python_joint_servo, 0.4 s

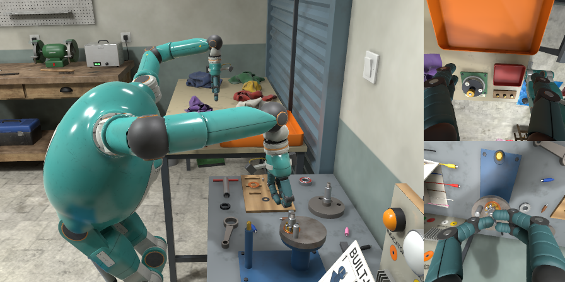R joints 127 95 -97 102 -80 81 112, 519 -393 203, 15 -6 -99, -17 98 -9, 0, tips 0 -10 130, 12 5 131, -12 8 131. L joints 125 122 -87 109 -72 100 -75, 362 499 252, 1 -1 -100, 0 -100 1, 126, tips 0 75 145, 12 -74 147, -12 -74 147. Torso joints 397. Base. Camera 344 -1220 726, 0 92 -38, 100 -1 -2
right.servo_j([2.217, 1.651, -1.698, 1.778, -1.399, 1.421, 1.957])
right.gripper.move(0.000)
right.move_thumb(0.000, -0.010, 0.130)
right.move_index(0.012, 0.005, 0.131)
right.move_middle(-0.012, 0.008, 0.131)
left.servo_j([2.181, 2.123, -1.517, 1.896, -1.264, 1.743, -1.310])
left.gripper.move(0.126)
left.move_thumb(0.000, 0.075, 0.145)
left.move_index(0.012, -0.074, 0.147)
left.move_middle(-0.012, -0.074, 0.147)
torso.move(0.397)
base.move(0.000, 0.000, 0.000)

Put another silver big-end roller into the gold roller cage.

right.servo_j([2.142, 1.681, -1.713, 1.851, -1.465, 1.288, 1.991])
right.move_thumb(0.000, -0.009, 0.129)
right.move_index(0.012, 0.005, 0.130)
right.move_middle(-0.012, 0.006, 0.131)
